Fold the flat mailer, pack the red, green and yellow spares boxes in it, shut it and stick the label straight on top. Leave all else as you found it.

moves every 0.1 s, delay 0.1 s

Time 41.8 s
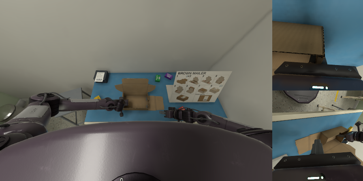C561 R549675296442577528419444483000e628570237 L472693329500585552400500500009e403590280

R513510500489497511500 L500470500
R513511502489497511500 L499470499
R513511502489497511500 L499470499e490492497
R513511501489497511500 L499470499e491492498
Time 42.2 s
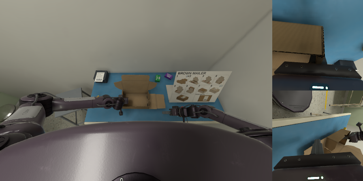C561 R556680297429569513430429490000e625577240 L472680329500585553400500500009e398586279

R513511502489497511500 L499469500
R512510502490497510500 L499472500
R507505501494498506500 L499483499
hold
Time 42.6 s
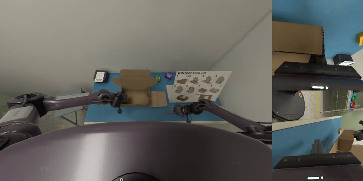C561 R562684298418557500443418499000e620585248 L472668330500585553400500500009e395585276

hold
L500499499
hold
hold
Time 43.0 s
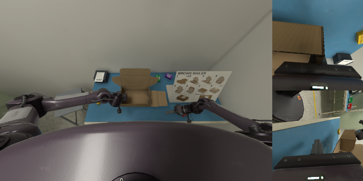C561 R562684298418557500443418500000e620585248 L472667330500585553400500500009e395585276

hold
R498499499 L498500499
L498500498
hold
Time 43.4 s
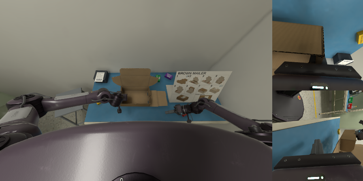C561 R561684298418557500443418500000e620585248 L472668329500585553400499500009e395585276

R499499499
hold
hold
R493499521
R487500542500501500500
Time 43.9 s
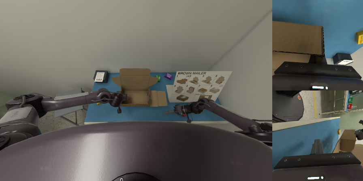C561 R560684302418557500443418500000e619587250 L472668330500585553400499500009e395585277

R485500551
R485499548499500499500 L498502500
R486495532 L499514500501500499500
R487494513500500499537 L499527499
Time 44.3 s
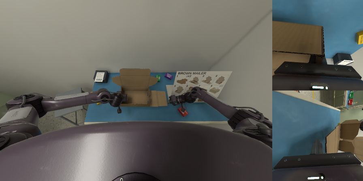C561 R555684320418557500443418501000e610592263 L472671329500585553400500500009e395585276

R489496503 L499535498e511504509
R490498503 L500537497e515507510
R491499504 L500535499e515509507
R490498505 L499531499e514510504
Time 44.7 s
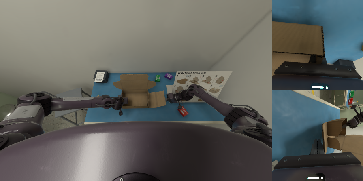C561 R550683323418558500442418501015e609593265 L472686330501585553400501499009e400588280

R487498504 L498524499e512508503
R482497501 L499516498
R477492499 L499508497
R474488498
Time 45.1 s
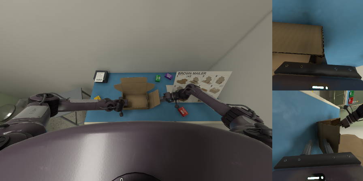C561 R543682324418558500442418501037e608594265 L471694330500585553400501499009e404590280

R472489498500500497500
R471491499501500494500
R476494501504501490500
R482495503508501486500
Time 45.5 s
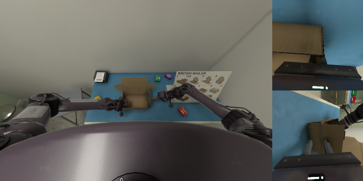C561 R532678324424565502435424499037e608595262 L472694330500585552400501500009e404590280

R487497503509501484500
R488498503509501484500
R487501504509502485500e499501502
R486503504510503485500
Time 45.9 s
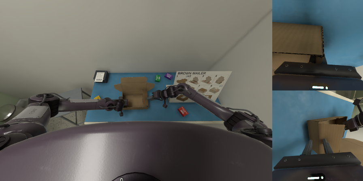C561 R527678326442580513419442491036e609595261 L471694330500585553400501498009e403591280

R487503503510503484500
R488504501509504484500
R492505501509504485500
R497507502509505485500
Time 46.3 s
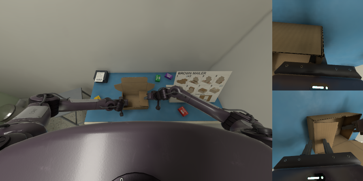C561 R524679327463589528407464490037e607597261 L471694330499585553400500499009e404591280

R499513502510505485500
R499519502510506485500
R500523501509506485500
R501525501509506486500
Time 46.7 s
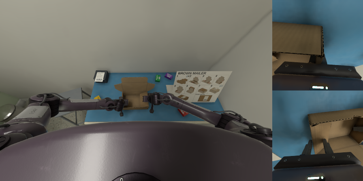C561 R523685329485589543401486495037e601602262 L471694330499585553400500499009e404591280

R502525501509505489500e483506514
R502523502508504491490e484504516
R505514502505502495500e490502509
R507505500502501498480
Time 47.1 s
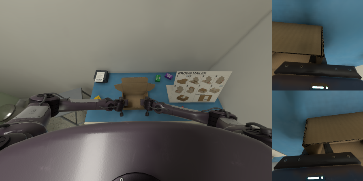C561 R524694330499585552400499500036e596604266 L472694330500585553400500499009e404591280

R509501499
R509502499
hold
hold
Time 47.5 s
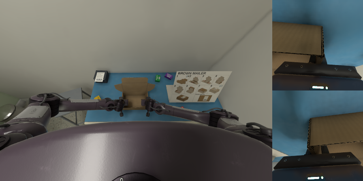C561 R526693330498585553400498500020e598603266 L472694330500585553400500499009e404591281

R504503500501500498490
R504503500501500498490
R502503500500500498493
R502503500500500498493
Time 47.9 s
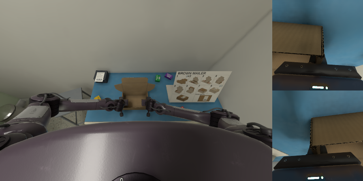C561 R526693330499585553400498500010e598603266 L471694330500585553400500499009e404591281

R500506500500500498495
R500510500500501499495
R500512500500501500507
hold
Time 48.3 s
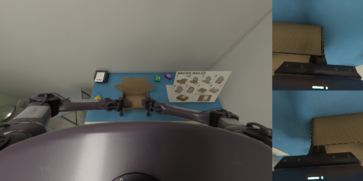C561 R526693331500585553400500500009e597603267 L471694331500585553400500499009e404591282

hold
hold
hold
hold
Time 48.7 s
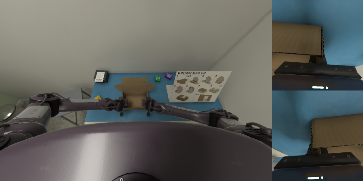C561 R526694330500586552400499500016e597603266 L472694331500585553400500499009e404591281

R501503501
R501500501502500499510 L500502499500501500517
R500499501
R500500501
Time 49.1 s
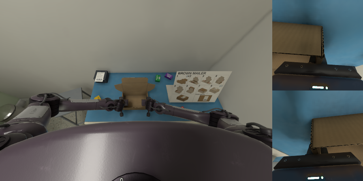C561 R527694330500585552400500500016e597603266 L472694330500585553400500499009e404591281

hold
L500501500501500500500
hold
R500499499 L499499498
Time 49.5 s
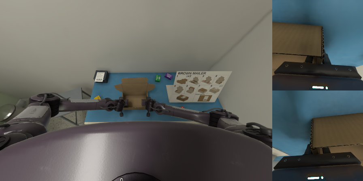C561 R527694330500585553400500500026e597603266 L472694330500585553400500500026e404591281

R500488492 L499488491
R500475484 L500476484
R500469480 L500468481
R500469479 L500468479e485488496
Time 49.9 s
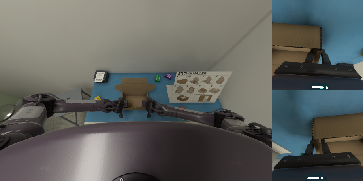C561 R527685324500585553400500500026e602600263 L472685324500585553400500500026e399588278

R500470480e514489499 L500469480
R500473483 L500472483500500500500
R500483490 L500483490
R500495495
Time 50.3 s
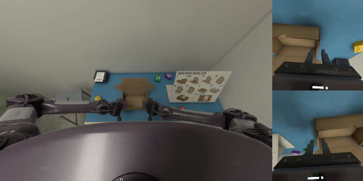C561 R526674317500585553400500500026e607596263 L472674317500585553400501500026e394584276

R500500498
hold
R502499500 L500498499
R510496507499500500500 L500492496
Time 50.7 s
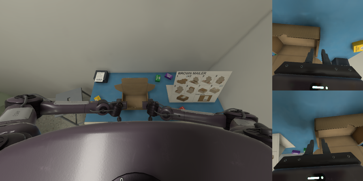C561 R527674317500585553400500500026e608596263 L472674317500585553400500500026e394584275

R519493514498499500506 L500486494
R527494521496499500500 L500482493
R533497525494499500522e503503484 L500482494
R537498527493499500500e501501493 L500489496
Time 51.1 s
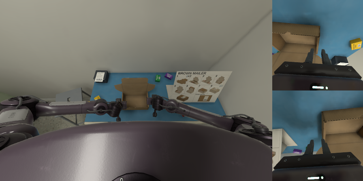C561 R538671326500588548400500499039e611596255 L471667315500585553400500500026e391583273

R539495530494500500524
R538491531496502499500
R535487532498503499514
R530483534500504499500
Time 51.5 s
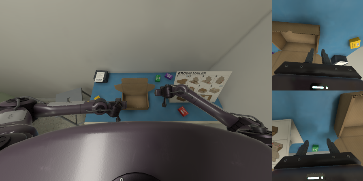C561 R554668340501591542400500501076e611595256 L471666315500585553400500500026e391583272

R525481537501505499500
R514487542503506500500 L499500498
R502497546504506500500e481505528
R495509546504506499500e476506531
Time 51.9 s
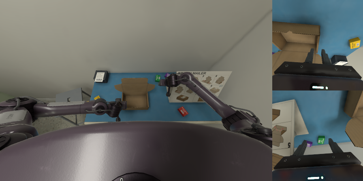C561 R561664359504589545400500509076e606596265 L471666315500585553400500500026e390583272

R492517545504507499500e474506529
R492523540505507500500
R495525536506506500500
R498525530505505499500
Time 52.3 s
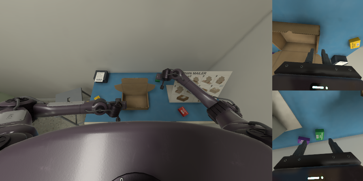C561 R559673377509586550402500519076e595598276 L472666314500585553400500500026e391583272

R499522524503503499500
R499513513
R500504503
R501500498501500500500
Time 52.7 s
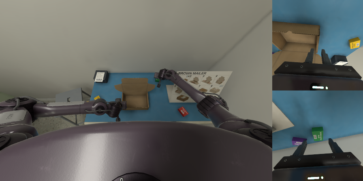C561 R558679384511585551402500522076e588599280 L472666314500585553400500500026e391583271

hold
hold
hold
R500509506
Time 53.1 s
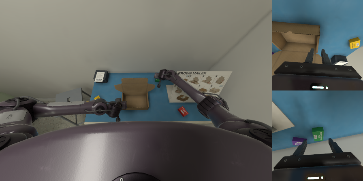C561 R558680384511585552402500522076e588599281 L471666314500585553400500500026e390583272

R501519512
R501523513
R502521512
R502520512
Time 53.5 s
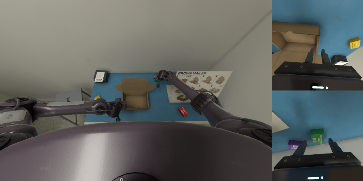C561 R559689389511585551402500522076e579599286 L472666314500585553400500500026e391583272

R502518510
R501510505
hold
hold
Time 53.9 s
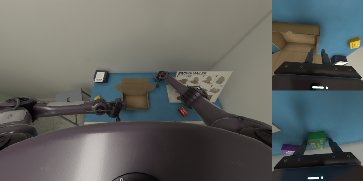C561 R560695393511585552402500522076e570597291 L472666314500585553400500500026e391583271

R501498498500500500460
R501498498500500500460
R500498498501500500460
hold
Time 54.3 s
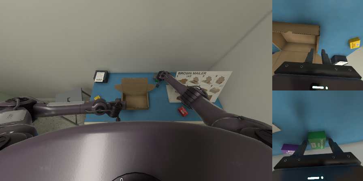C561 R560694393511585552402500522068e570597291 L472666314500585553400500500026e391583272

R501499498500500500460
R500498498500500500460
R500498498500500500490
R501499498500500500490
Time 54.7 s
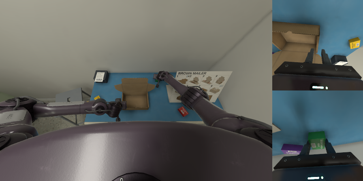C561 R560695393511585552402500522046e570597291 L472666314500585553400500500026e391583272

R501499498500500500490
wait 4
R499484495 L480495498
R498468492 L459491498e472469483
R498456490499499500500e535496490 L451489497e469463476
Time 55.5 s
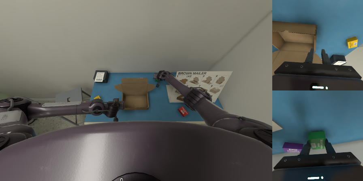C561 R559688391512585552402500522046e578598287 L463664314500585553400500500026e384576267

R497452489497498500500e529492494 L455490496e474468473
R497451485497498500500 L472494497
R496453480497498500500 L491498499
R491456476 L500499500
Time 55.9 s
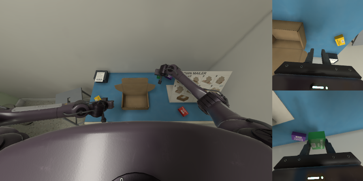C561 R558668385510587549402501519046e591596282 L451661314501585553400501500026e378567261

R486458475500500501500
R482457477502502501500e504504492
R483457482504503500500
R489472490
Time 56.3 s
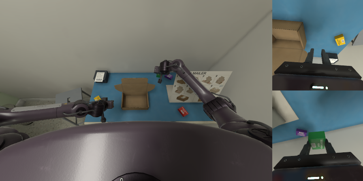C561 R551649376511585551402500521046e594598277 L450661314500585553400500500026e377567260

R495490497501501500500
hold
hold
hold
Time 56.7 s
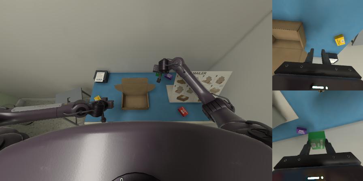C561 R550647375511585552402500522046e593599277 L450661314500585553400500500026e377567260

hold
R500499497
R501499497 L501500498
R501499498 L501500498
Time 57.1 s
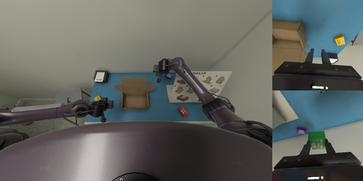C561 R550647375511585552402500521046e593599277 L451661314500585553400500500026e378567260

hold
hold
B496498500
B485493499
B471486498
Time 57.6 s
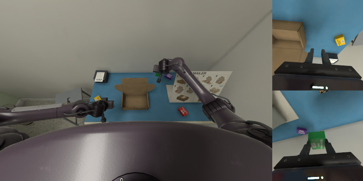C561 R550647374511585552402500522046e595599274 L451661313500585553400501500026e379567258

B461480497
B457478497
B461481497
B473486498
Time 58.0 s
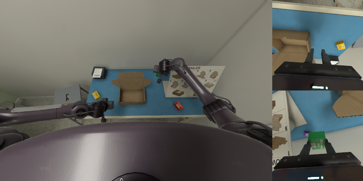C561 R550647374511584552402499522046e594599275 L451661313500585553400500500026e378567259

L496503506 B488494499
hold
hold
hold
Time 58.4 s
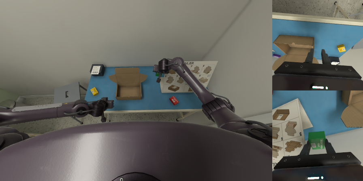C561 R550647376511585552402500521046e592599278 L450661315500585553400500500026e377567261

hold
hold
hold
hold
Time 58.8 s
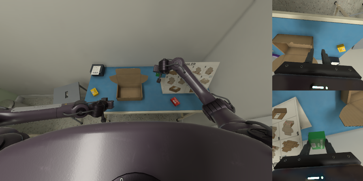C561 R550647375511585552402500522046e593599277 L451661314500585553400500500026e377567260

hold
hold
R487505485500498500500
R475509469500496500500
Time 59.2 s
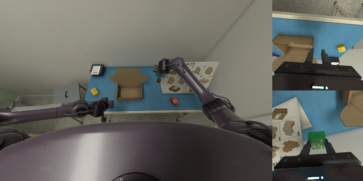C561 R550647374511585552402500521046e593600276 L451661314500585553400500500026e378567260

R471507461500495500500
R472503460499495500500
R469503464499495500500
R465503470500495500500
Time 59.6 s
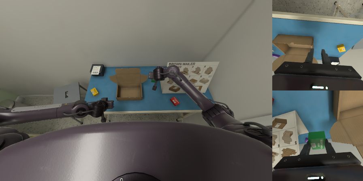C561 R536650358507585552401500514046e592604270 L450661314500585553400500500026e377567261

R460507478500494500500e489503506
R457512486500494500500e487499515
R458517494500495500500e485495520
R460522499500495500500e483493523
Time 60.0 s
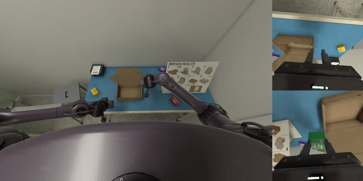C561 R519655350503585552400500506046e587604275 L451661314500585553400500500026e378567261

R464526502500495501500
R470528504501495501500
R480528504501496501500
R489525503
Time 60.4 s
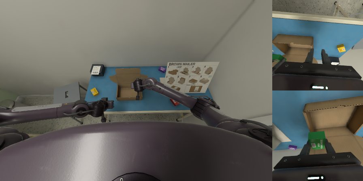C561 R504667352500585553400500499046e580602283 L451661314500585553400500500026e378567260

R495515501500499500500
hold
hold
hold
